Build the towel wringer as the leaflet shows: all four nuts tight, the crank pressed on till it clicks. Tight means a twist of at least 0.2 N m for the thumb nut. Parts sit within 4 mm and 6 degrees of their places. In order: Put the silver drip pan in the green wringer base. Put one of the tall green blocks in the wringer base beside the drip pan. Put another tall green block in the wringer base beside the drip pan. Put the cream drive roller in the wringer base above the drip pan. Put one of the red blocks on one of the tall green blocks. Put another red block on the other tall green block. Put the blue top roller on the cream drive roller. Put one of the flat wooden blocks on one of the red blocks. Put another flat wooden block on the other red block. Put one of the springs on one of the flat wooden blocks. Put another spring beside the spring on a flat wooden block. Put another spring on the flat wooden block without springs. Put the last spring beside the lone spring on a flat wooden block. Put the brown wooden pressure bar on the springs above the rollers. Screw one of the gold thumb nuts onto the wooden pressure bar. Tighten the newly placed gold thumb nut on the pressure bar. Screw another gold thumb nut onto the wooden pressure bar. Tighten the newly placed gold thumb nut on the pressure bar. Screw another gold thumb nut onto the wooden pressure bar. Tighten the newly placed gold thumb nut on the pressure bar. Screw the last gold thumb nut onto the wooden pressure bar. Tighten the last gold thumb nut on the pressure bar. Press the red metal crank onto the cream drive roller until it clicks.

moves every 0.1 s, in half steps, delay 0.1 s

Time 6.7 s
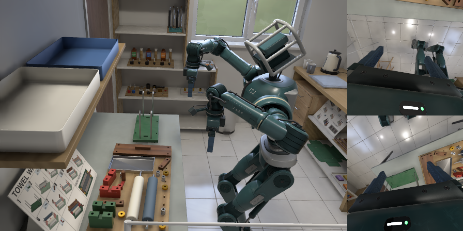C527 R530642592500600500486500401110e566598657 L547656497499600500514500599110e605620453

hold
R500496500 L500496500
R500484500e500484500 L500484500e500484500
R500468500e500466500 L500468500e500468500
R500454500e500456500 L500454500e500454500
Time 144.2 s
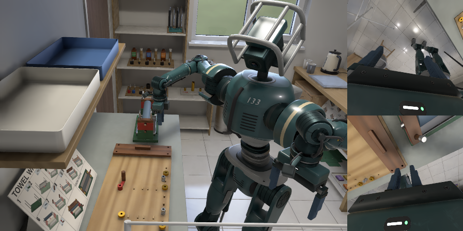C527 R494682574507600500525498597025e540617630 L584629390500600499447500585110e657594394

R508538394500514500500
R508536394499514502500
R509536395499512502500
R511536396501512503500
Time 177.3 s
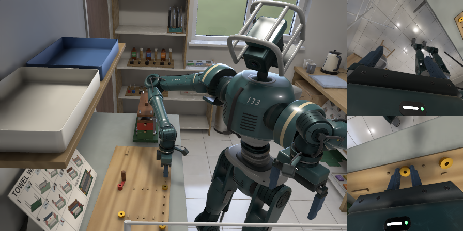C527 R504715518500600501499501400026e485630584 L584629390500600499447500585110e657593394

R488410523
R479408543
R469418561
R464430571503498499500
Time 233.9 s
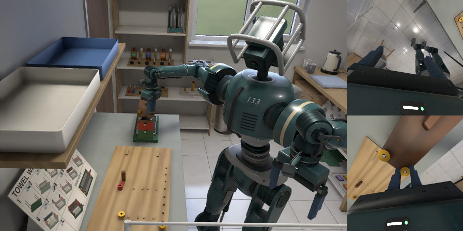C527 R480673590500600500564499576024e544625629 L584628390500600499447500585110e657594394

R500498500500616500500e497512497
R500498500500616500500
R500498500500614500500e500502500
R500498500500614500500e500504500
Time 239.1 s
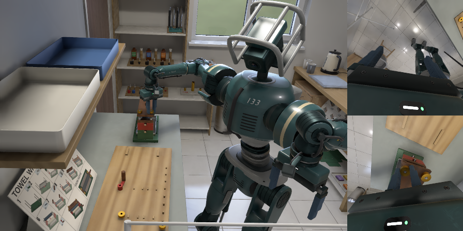C527 R480673590501600501412501452024e544622630 L584628390500600499447500585110e657594394

R500500500500614500500
R500500500500614500500e500504500
R500500500500614500500
R500500500500614500500e500508500
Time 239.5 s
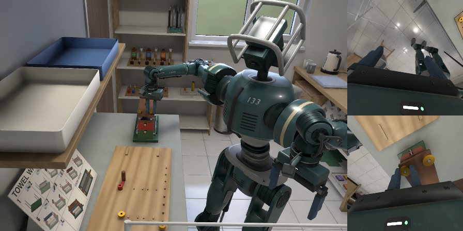C527 R480673590501600501405500533024e544623630 L584629390500600499447500585110e657594394

R500500500500614500500
R500500500500614500500e499510497
R500500500500614500500
R500500500500614500500e500504500
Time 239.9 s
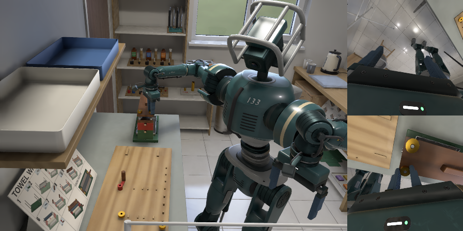C527 R480673590501600500460500592024e544624630 L584628390500600499447500585110e657594394

R500500500500616500500e502506501
R500500500500616500500
R500500500500614500500e499508497
R500500500500614500500
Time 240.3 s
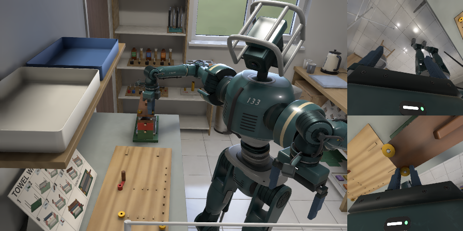C527 R480673590501600500542499591024e544625630 L584628390500600499447500585110e657594394

R500500500500614500500e499510497
R500500500500614500500
R500500500500614500500e500504500
R500498500500614500500e502504501
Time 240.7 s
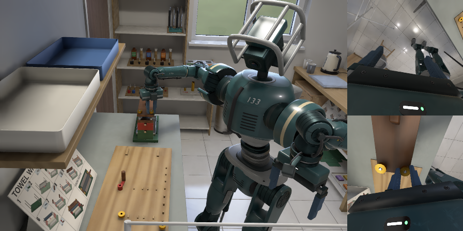C527 R480673590500600500595499530024e544626629 L584629390500600499447500585110e657594394

R500498500500614500500e497512497
R500498500500608500500
R500498500500568500500
R500498500500526500500
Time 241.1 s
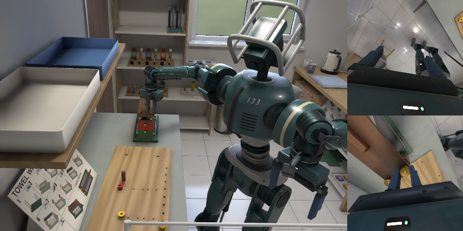C527 R480673590500600500589500454024e544628629 L584628390500600499447500585110e657594394

hold
hold
R500498500500494500510
R500500500500480500508
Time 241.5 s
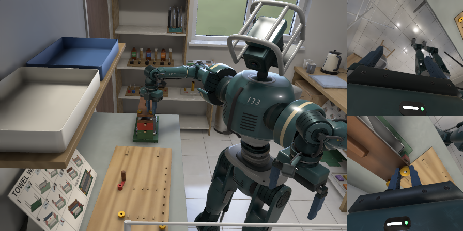C527 R480673590500600500587500450024e544628629 L584628390500600499447500585110e657594394

R500500500500444500500e500500500
R500500500500408500500
R500500500500392500500e498498499
R500500500500388500500
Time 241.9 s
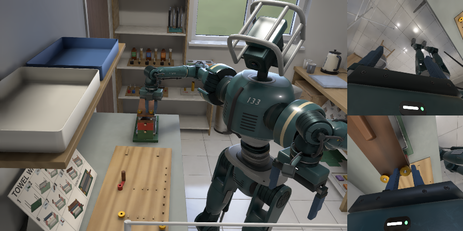C527 R480673591500600500600500496032e544627629 L584628390500600499447500585110e657594394

R500500500500386500500e500498500
R500500500500386500500
R500500500500388500500e499492502
R502500501502388501500e500496500
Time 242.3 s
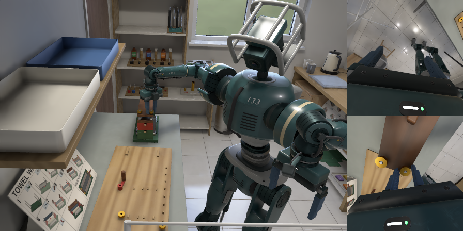C527 R480673590501600500571499571032e544626629 L584629390500600499447500585110e657594394

R500500500502386501500
R500500500500386500500e498496499
R500500500500388500500
R500500500500388500500e502498501
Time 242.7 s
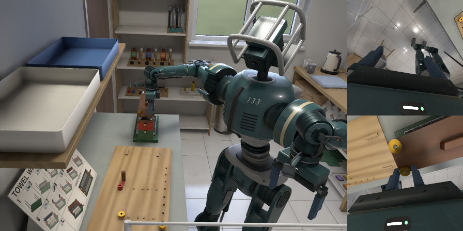C527 R480673590501600501496499600032e544624630 L584629390500600499447500585110e657594394

R500500500500386500500
R500500500500386500500e498498499
R500500500500388500500
R500500500500388500500e498498499
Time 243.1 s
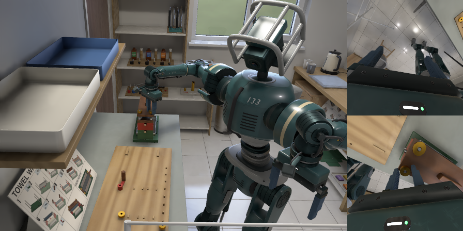C527 R480673590500600501424500564032e544623630 L584629390500600499447500585110e657594394

R500500500500388500500
R500500500500386500500e500498500
R500500500500386500500
R500500500500388500500e498498499
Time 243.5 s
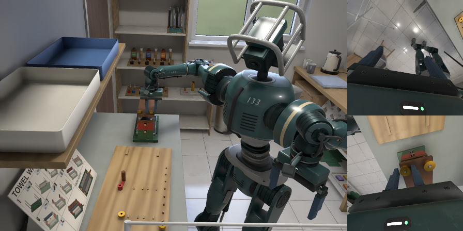C527 R480673590500600500401500487032e544623630 L584628390500600499447500585110e657594394

R500500500501388498500
R500500500501386498500e497494501
R500500500500386500500
R500500500500388500500e502500501
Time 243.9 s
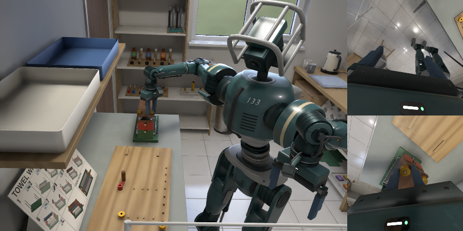C527 R480673590501600501442501418032e544621630 L584629390500600499447500585110e657594394

R500500500500388500500
R500500500500394500468e500498500
R500500500500426500500
hold
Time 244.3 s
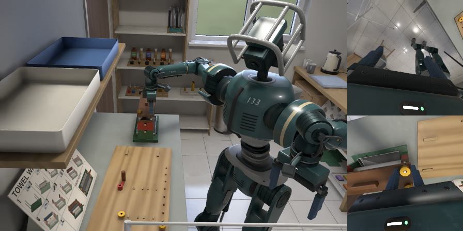C527 R480673590501600500516500401027e544621630 L584629390500600499447500585110e657594394

R500502500500528500500
R500500500500578500500e500504500
R500500500500600500500
R500500500500604500500e500506500
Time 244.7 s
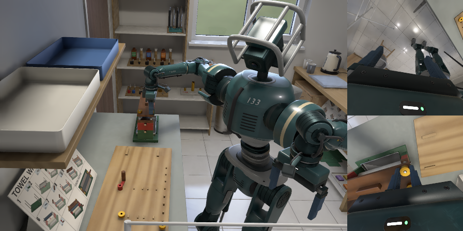C527 R480673590500600500487500401024e544621630 L584629390500600499447500585110e657594394

R500500500500604500500
R500500500500604500500e499510497
R500500500500604500500 Le502494501
R500500500500604500500
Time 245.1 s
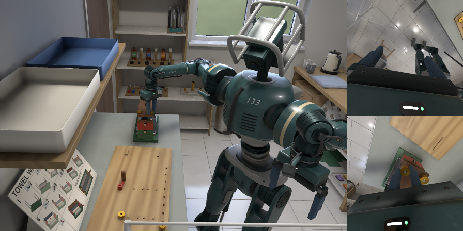C527 R480673590500600500422501437024e544622630 L584628390500600500447500585110e657594394

R500500500500604500500
R500500500500604500500e500502500
R500500500500604500500
R500500500500604500500e502504501
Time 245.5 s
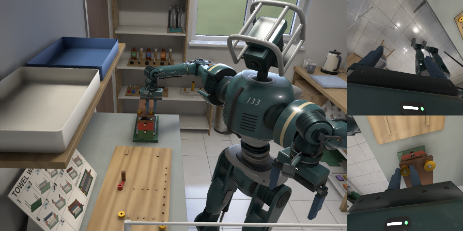C527 R480673590500600501400500508024e544623630 L584629390500600499447500585110e657593394

R500500500500604500500
R500500500500598500500e499510497
R500500500500562500500
R500500500500524500500
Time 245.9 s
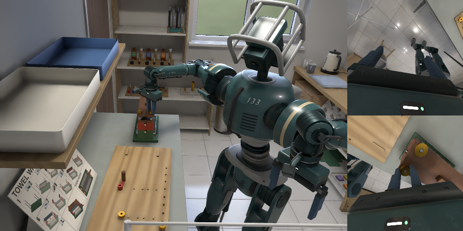C527 R480673590501600501430500571024e544624630 L584628390500600499447500585110e657593394

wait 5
R500502500
hold
hold
R500502500500542500500
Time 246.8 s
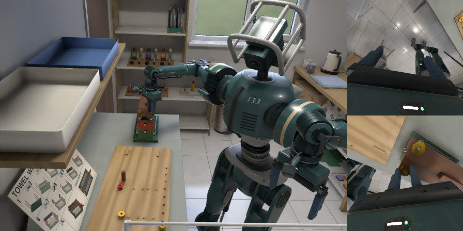C527 R480673590501600501433500574024e544624630 L584629390500600499447500585110e657593394

R500502500500584500500e502502501
R500502500500602500500
R500502500500602500500e502506501
R500502500500604500500
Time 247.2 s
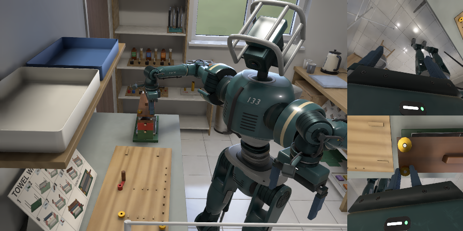C527 R480673590501600501484500599024e544624630 L584628390500600499447500585110e657593394

R500502500500604500500e499510497
R500502500500604500500
R500502500500604500500e502504501
R500502500500604500500e502506501
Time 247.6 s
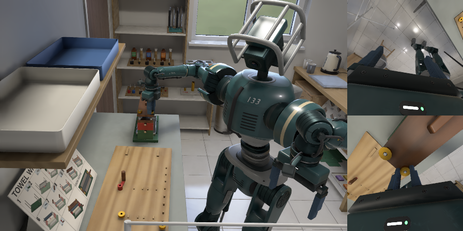C527 R480673590501600501555499583024e544625629 L584629390500600499447500585110e657593394

R500502500500600500500
R500502500500566500500
R500500500500526500500
hold
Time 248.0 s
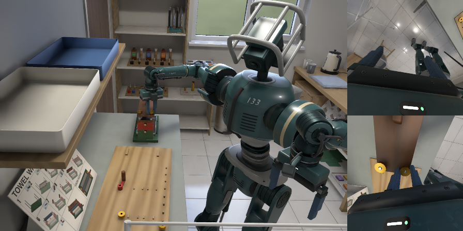C527 R480673590500600501591499542026e544626629 L584628390500600499447500585110e657593394

hold
R500500500500500500510
hold
hold
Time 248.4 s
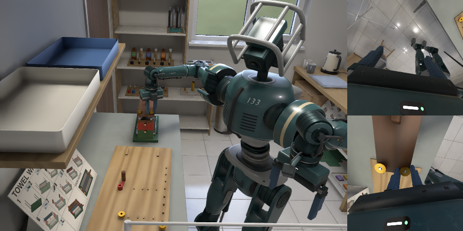C527 R480673590500600501591499541032e544626629 L584628390500600499447500585110e657593394

hold
R499478493500498500500
R497438481500494500500e478482499
R494430454500484500504e458468497
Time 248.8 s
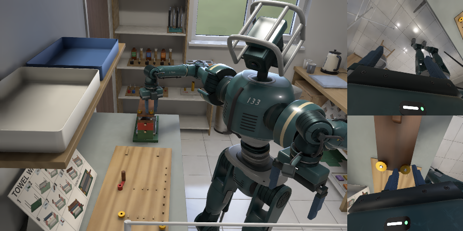C527 R480670589500600501591499542036e543625629 L584628390500600499447500585110e657593394

R491462417500472500500
R487498396501464498500
R486518389501462498500
R486528389500462500500
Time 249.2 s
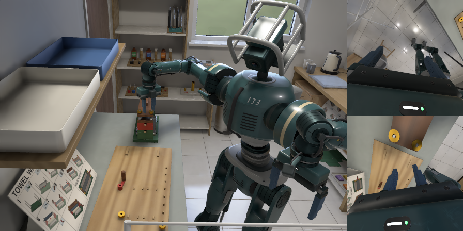C527 R478664572501600501580499560040e531619627 L584629390500600499447500585110e657593394

R485534391497462501500
R486536393498462499500
R486538393500462500500
R484538392499462502500
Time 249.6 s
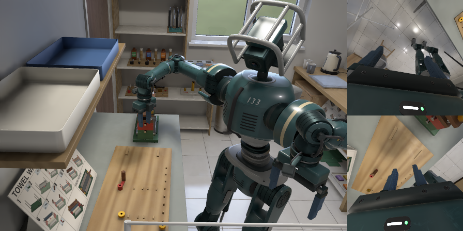C527 R475671549501600501560498580040e510614618 L584628390500600499447500585110e657593394

R484540392497462501500e417488415
R486540393498464499500e423488411
R483540394499464502500
R484540392499464502500
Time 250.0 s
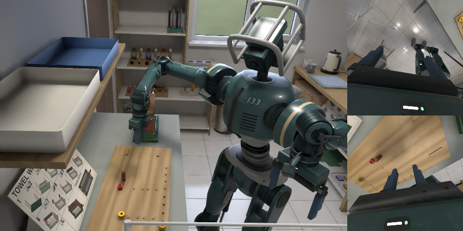C527 R472679526501600501536499593040e492611600 L584629390500600499447500585110e657593394

R486540393498462499500
R485540395498462499500
R483540394499464502500
R483538394499464502500
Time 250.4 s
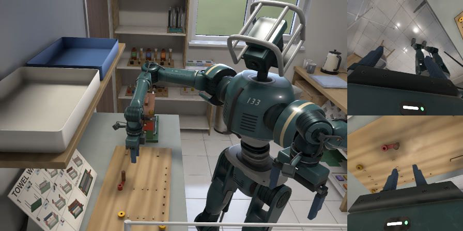C527 R470688504501600501509498600040e480613578 L584628390500600499447500585110e657593394

R483538394497462501500
R483540394497462501500
R483540394499464502500
R483538394499464502500
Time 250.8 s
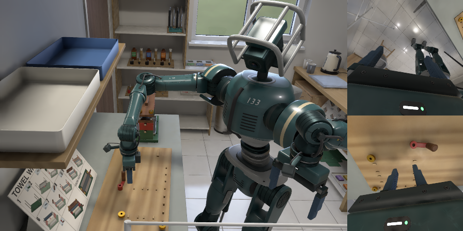C527 R467697481501600501482499598040e477618554 L584628390500600499447500585110e657593394

R482536392499462502500
R484534399497464501500
R484530412497470501500
R487520440499478502500
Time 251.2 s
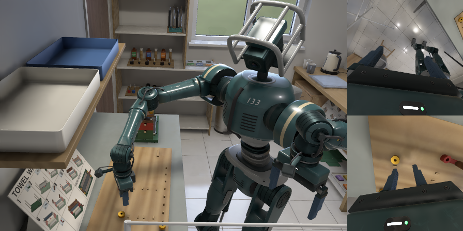C527 R464705459501600501457500590040e481626530 L584629390500600499447500585110e657593394

R492508473
R493500495
hold
hold
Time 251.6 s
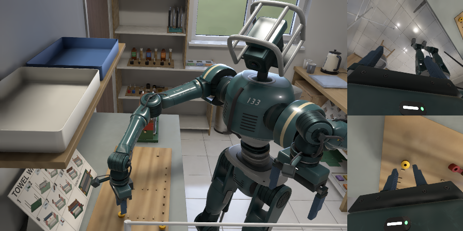C527 R463706453501600501451499587040e485628521 L584628390500600499447500585110e657593394

hold
R500520500
R499540502
R499550502
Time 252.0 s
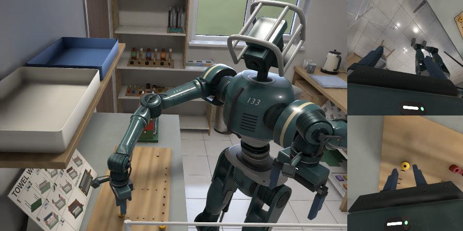C527 R463709453500600501451499587040e485629521 L584628390500600499447500585110e657593394

R497544501
R500528500
hold
R500500500
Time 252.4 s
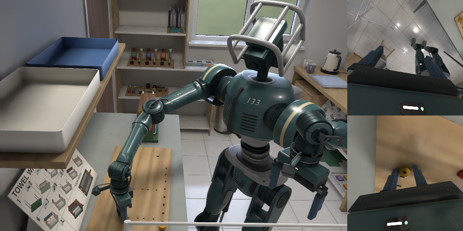C527 R463717454500600501451499587040e488634518 L584629390500600499447500585110e657593394

R500500500500500500460
hold
hold
hold
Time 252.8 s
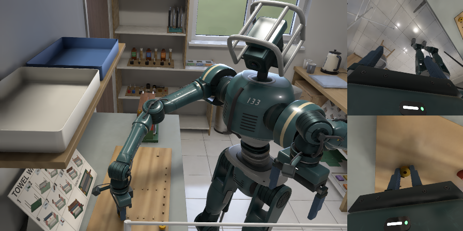C527 R463717454500600501451499587025e488634518 L584629390500600499447500585110e657593394

hold
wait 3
R500480500
R501456503
R500426515500496500500
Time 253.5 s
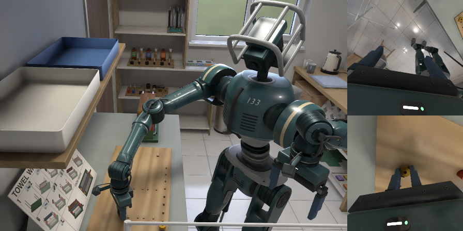C527 R463715454500600501451499587024e487634519 L584629390500600499447500585110e657593394

R502410534500492500500e464438552
R501414562500486500500
R504430585502480501500
R504446600502476501500
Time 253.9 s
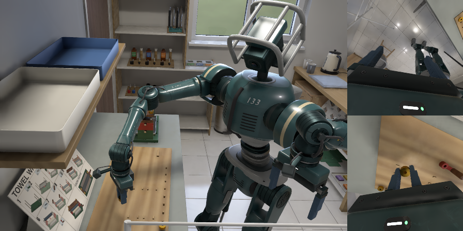C527 R463699460499600500446499584024e481622530 L584629390500600500447500585110e657593394

R505454607503474499500
R505462612503474499500
R505466612502474501500
R503468611502474501500
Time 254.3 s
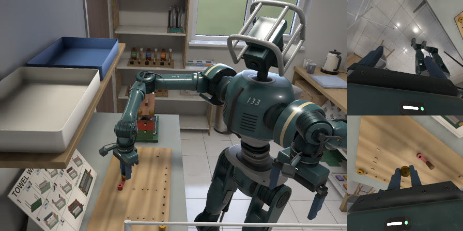C527 R464688482498600501432498573024e476614554 L584629390500600500447500585110e657593394

R503468611502474501500
R504470614502474501500
R502470613502474501500
R502470613504474502500e545488605
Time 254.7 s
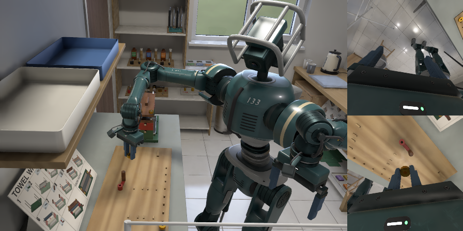C527 R465681506497600501419497559024e480611577 L584629390500600500447500585110e657593394

R503470611504474502500
R503472611503474499500
R502472613503474499500
R502472613502474501500
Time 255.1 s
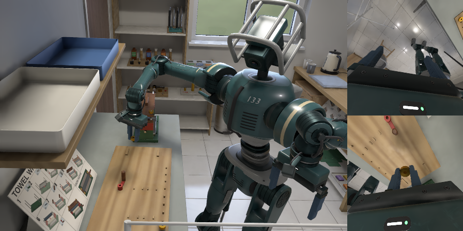C527 R465675529496600501410495542024e491610599 L584629390500600500447500585110e657593394

R503470611502474501500
R501472610503474499500
R501472610503474499500e580524555
R501472612503474499500e581530549
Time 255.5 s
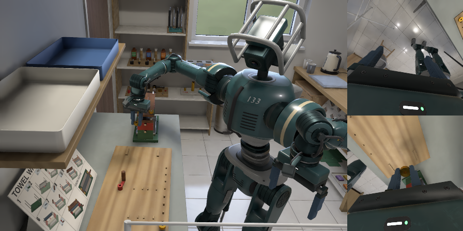C527 R466669553495600501403495524024e508613616 L584628390500600500447500585110e657593394

R501474612500474500500e575530538
R499478611500474500500
R498482613503474499500
R500486614503474499500
